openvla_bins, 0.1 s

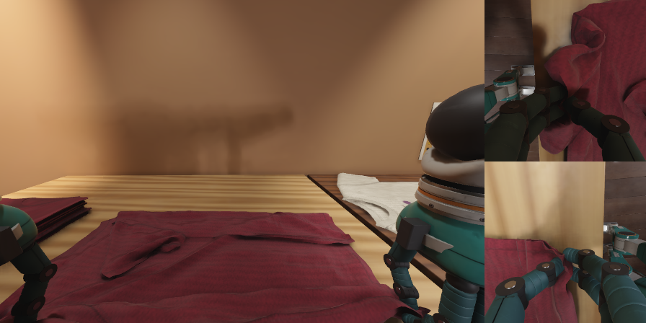R 223 192 206, 0 97 25, -1 25 -97, 0, tips 0 -8 146, 12 5 147, -12 5 148. L -258 189 184, 1 96 29, 0 -29 96, 0, tips 0 5 147, 12 -7 148, -12 -7 148. Base. Head 0 14. Camera 287, 0 -97 -24

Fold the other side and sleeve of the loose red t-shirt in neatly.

128 126 127 127 128 128 1 128 128 128 128 128 128 128 128 128 128 125 127 128 128 128 0 128 128 128 128 128 128 128 128 128 128 128 128 128 128
